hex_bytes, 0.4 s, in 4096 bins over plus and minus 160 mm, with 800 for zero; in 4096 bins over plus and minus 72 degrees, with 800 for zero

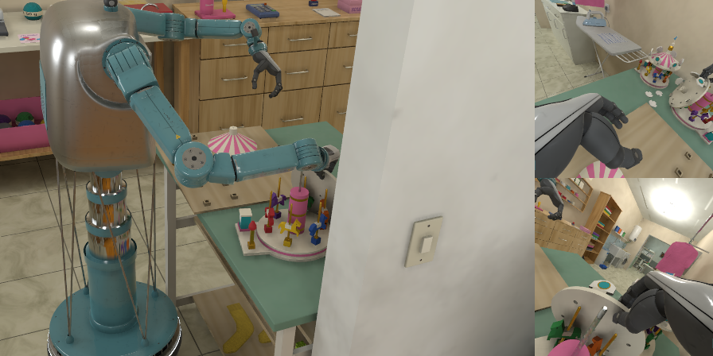R 223 877 1576, 8 91 40, 66 -35 66, 1, tips 15 38 124, 21 54 125, 9 55 125. L 47 825 2042, -24 66 -71, -93 -37 -4, 50, tips 15 -14 124, 21 -79 125, 4 -79 125. Base. Camera 1084, 4 50 87, 100 -7 0

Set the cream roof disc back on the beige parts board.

8848C1693800800800FFF80F7FA8028008008008067F37F48008008008008008007B3800800800800800800800800800800800800
